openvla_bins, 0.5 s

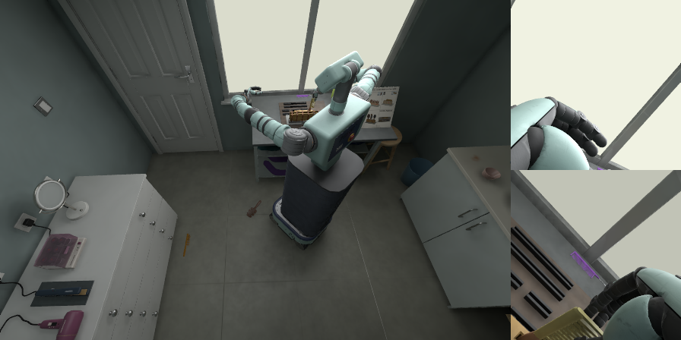R 454 -545 1631, 2 57 82, -3 -82 57, 20, tips 12 23 105, 18 56 106, 4 56 105. L 34 -538 1438, 96 -15 22, 25 77 -59, 26, tips 12 -20 105, 17 -58 105, 3 -59 105. Base. Camera 1996, -4 -57 -82

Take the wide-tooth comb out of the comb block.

128 131 133 128 128 128 39 128 133 128 128 123 128 128 124 128 128 128 128 128 128 128 83 128 128 128 128 128 128 128 128 128 128 128 128
